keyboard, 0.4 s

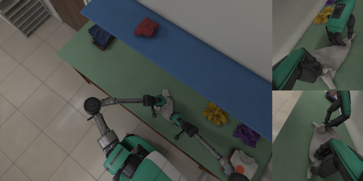R 275 1202 101, 0 100 1, -54 -1 84, 27, tips 14 19 125, 21 61 126, 4 61 126, -13 61 122, -28 63 109. L 173 1161 212, 2 100 -5, -96 1 -30, 0, tips 16 -39 123, 22 -49 125, 4 -47 125, -13 -47 121, -28 -49 109. Base. Camera 1219, 0 96 27, 100 0 0

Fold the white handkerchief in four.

R> d1 x11 index 0 -5 -1 middle 0 -4 0 ring 0 -6 0 little 0 -7 0
